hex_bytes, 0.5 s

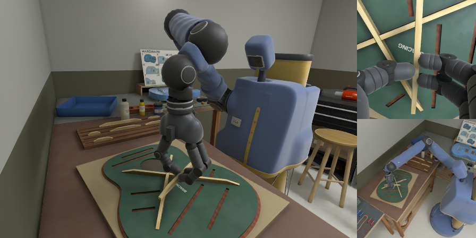R 18 309 440, 5 100 2, 85 -4 -53, 2, tips 0 -13 158, 15 11 160, -15 11 160. Base. Camera 377, 1 33 94, 100 -3 0

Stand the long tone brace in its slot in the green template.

6919CB98681A80A77FFFF800800800800800800800800800800800800
